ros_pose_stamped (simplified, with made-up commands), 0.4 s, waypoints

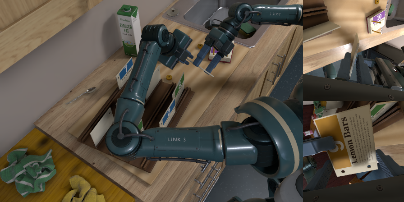R 414 147 196, -20 76 -61, 17 -59 -79, 89. L 452 184 220, 16 -59 -79, 20 -77 61, 13. Base. Camera -187 559 878, 61 -22 -76, -43 -90 -8
right_pose: {position: {x: 0.4140, y: 0.1466, z: 0.1963}, orientation: {x: -0.890, y: -0.120, z: 0.055, w: 0.436}}
right_gripper: {position: 0.0891}
left_pose: {position: {x: 0.4523, y: 0.1843, z: 0.2196}, orientation: {x: 0.938, y: 0.120, z: 0.047, w: 0.321}}
left_gripper: {position: 0.0134}
base: {forward: 0.0000, left: 0.0000, turn_left: 0.000}

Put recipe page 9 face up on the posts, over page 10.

right_pose: {position: {x: 0.4197, y: 0.1402, z: 0.1938}, orientation: {x: -0.908, y: -0.088, z: 0.065, w: 0.405}}
right_gripper: {position: 0.0832}
left_pose: {position: {x: 0.4466, y: 0.2083, z: 0.2482}, orientation: {x: 0.945, y: 0.125, z: 0.040, w: 0.301}}
left_gripper: {position: 0.0255}
base: {forward: 0.0000, left: -0.0002, turn_left: 0.000}
